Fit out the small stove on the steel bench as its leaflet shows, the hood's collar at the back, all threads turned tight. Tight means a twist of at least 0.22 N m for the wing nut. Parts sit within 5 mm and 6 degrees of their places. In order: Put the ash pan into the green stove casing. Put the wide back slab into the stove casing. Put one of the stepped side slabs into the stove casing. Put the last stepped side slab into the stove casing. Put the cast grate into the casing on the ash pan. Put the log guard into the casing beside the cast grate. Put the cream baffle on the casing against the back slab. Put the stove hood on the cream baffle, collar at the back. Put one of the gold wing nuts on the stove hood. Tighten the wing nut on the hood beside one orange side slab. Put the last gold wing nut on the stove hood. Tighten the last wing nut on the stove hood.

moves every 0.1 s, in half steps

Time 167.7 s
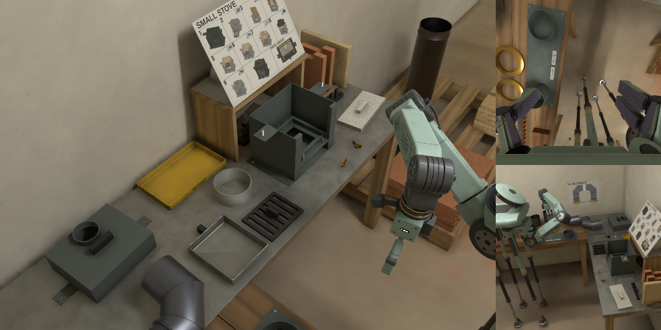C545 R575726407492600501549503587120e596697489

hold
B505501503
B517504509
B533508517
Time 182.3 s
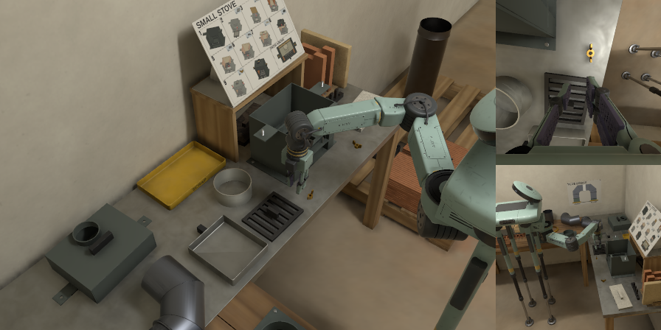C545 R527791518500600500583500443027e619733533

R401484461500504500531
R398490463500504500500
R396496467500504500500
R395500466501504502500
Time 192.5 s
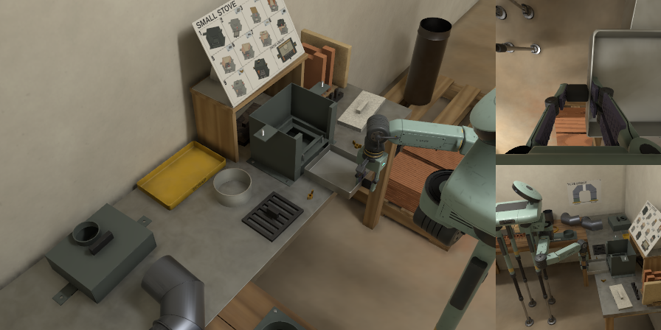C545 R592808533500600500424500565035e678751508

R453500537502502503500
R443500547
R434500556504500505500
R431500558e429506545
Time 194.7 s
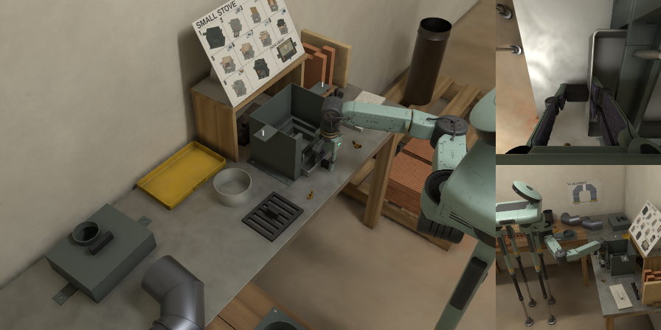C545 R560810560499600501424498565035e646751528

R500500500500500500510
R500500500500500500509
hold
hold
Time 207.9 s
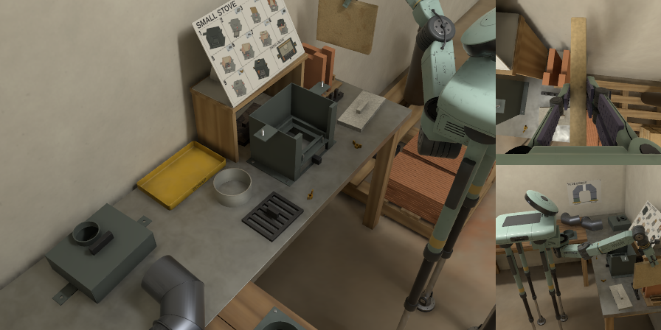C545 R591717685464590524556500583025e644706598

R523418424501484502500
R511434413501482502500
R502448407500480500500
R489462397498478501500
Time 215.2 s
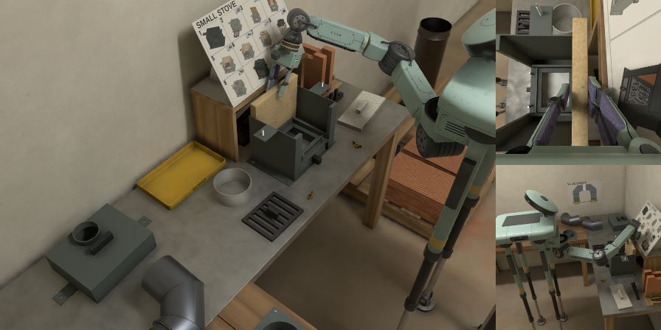C545 R517755598470590468425498566030e619732605

hold
R500502500
hold
hold
R501488502
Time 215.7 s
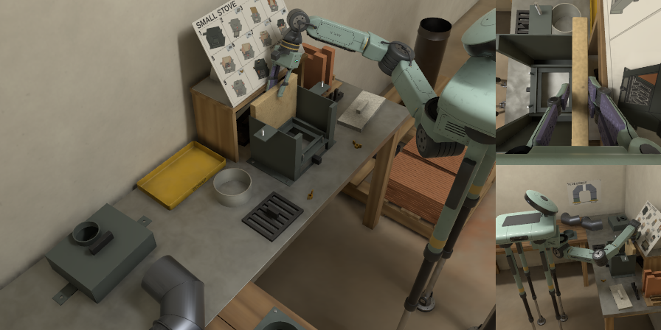C545 R517755598470590468425498566030e619732605

R502472503
R505452506
R506438508
R510446507500502500500
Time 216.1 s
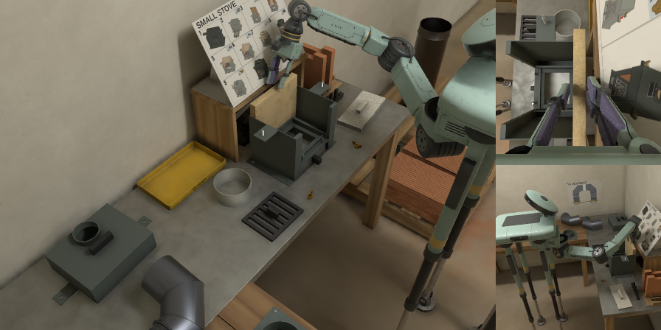C545 R518745600470590468425498566030e618728604

R516462505500506500500
R528484507498514501500
R537496510498522501500
R549502519497532502500
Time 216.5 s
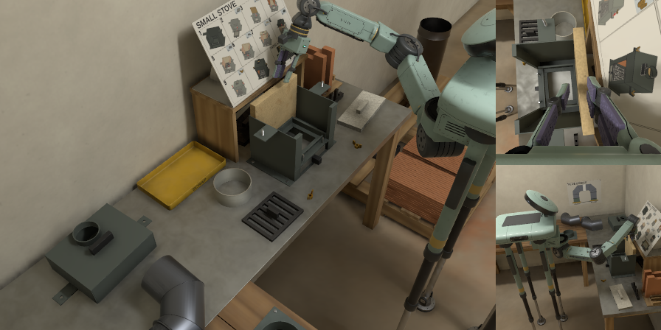C545 R524742601465590472433498574030e624726605

R562504531497540502500
R572504551495548504500
R573504570495554504512
R571504584498556504500
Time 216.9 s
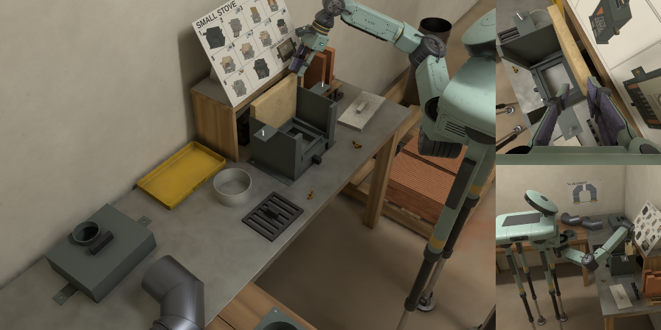C545 R539743613455588484465499593033e644727605

R566506588498552504500
R562508591498550504500
R557512595498550504500
R554514597500550503500
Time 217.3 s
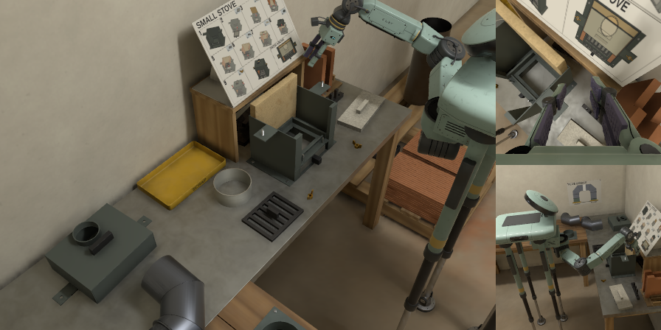C545 R552745633449586501501500600042e659728602

R550516599501550504500
R545520603501550504500
R537524602501550504500
R524528601502550503500
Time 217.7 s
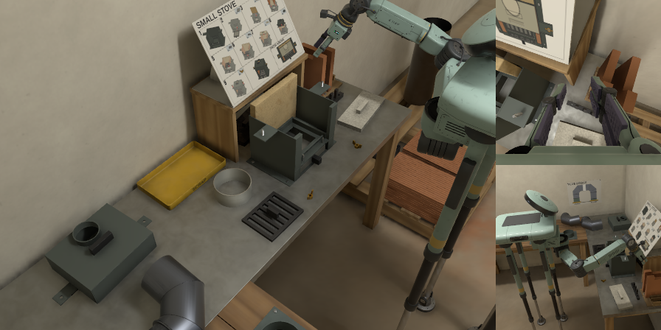C545 R561749654450585519537500593042e665729600

R510530592502548503500
R497532577504544502500
R488528558504536502500
R485520538504524502500
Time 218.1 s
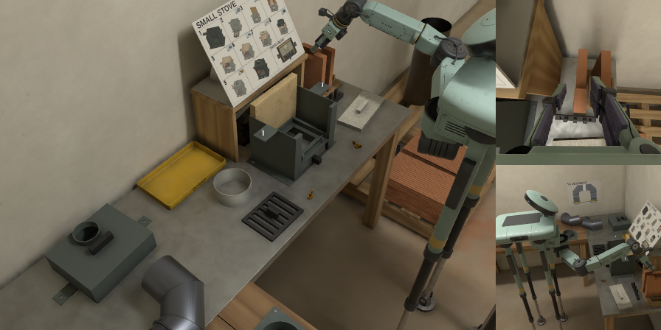C545 R561755669456583534562500579042e661728601

R489512523501514502500
hold
hold
hold
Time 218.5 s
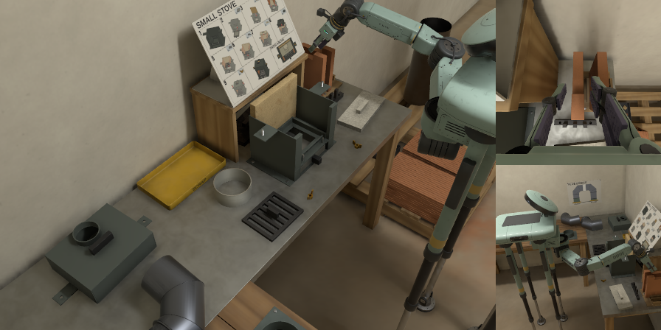C545 R560756671457583536565500576042e659728602

hold
R497510502
R494520502503500500500
R492534503
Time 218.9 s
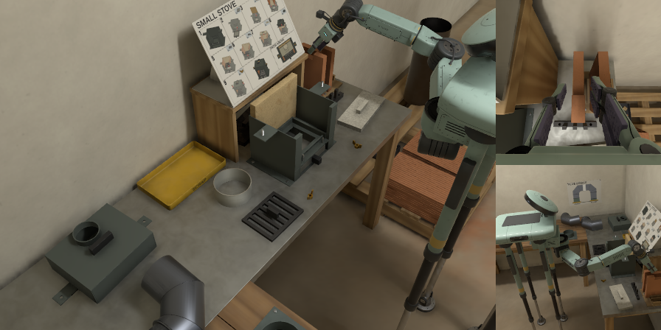C545 R559759671457583537565500576042e659729602

R494540505
R494542505500502500500
R494538505
R495530504
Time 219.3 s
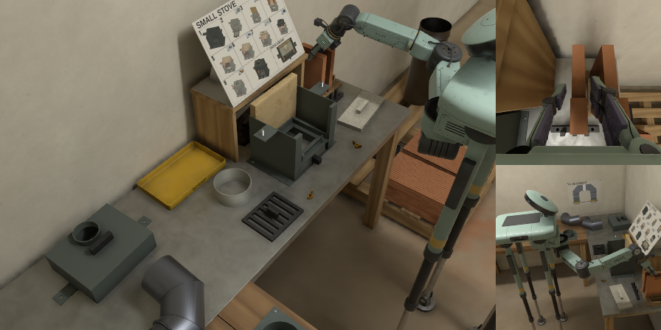C545 R558767672458583537566499576042e659733603

R495522504
hold
R500504500
hold
R500500500500500500474
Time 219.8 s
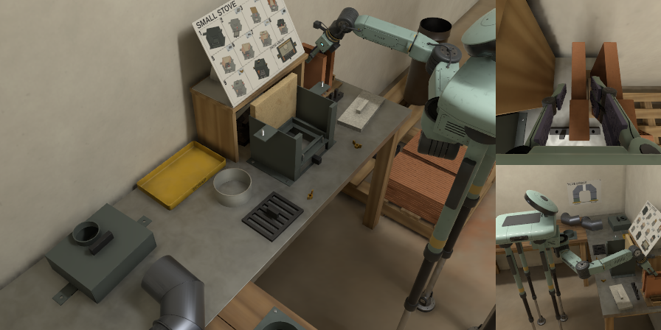C545 R557769673458583537566499576042e659734603

hold
hold
hold
hold
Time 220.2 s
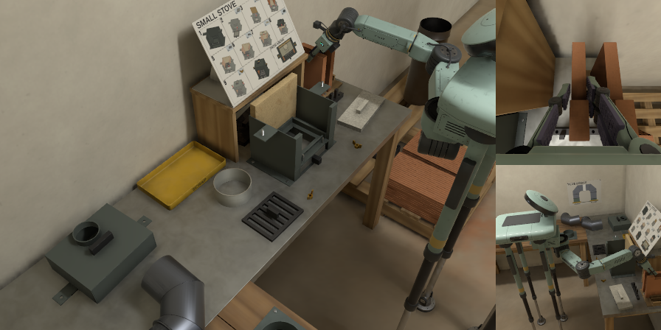C545 R557769673458583537566499576025e659734603

hold
hold
hold
hold
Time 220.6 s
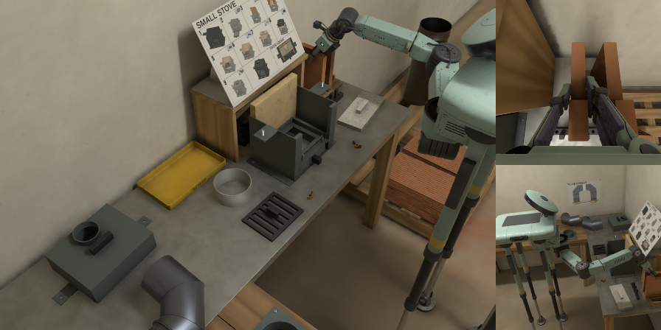C545 R557769673458583537565499576025e659734603

hold
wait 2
R500486500
R500470500
R500440500
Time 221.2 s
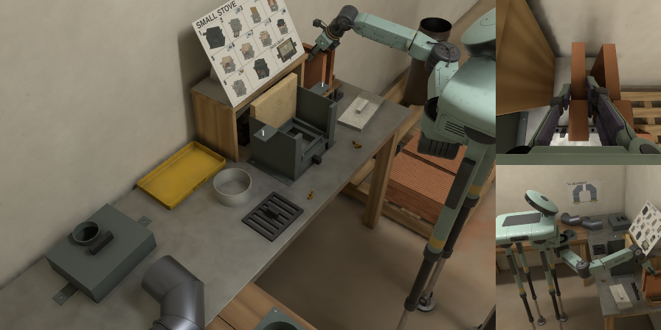C545 R557767673458583536565500576025e658733603

R502418499
R509418491
R517432483
R530436466
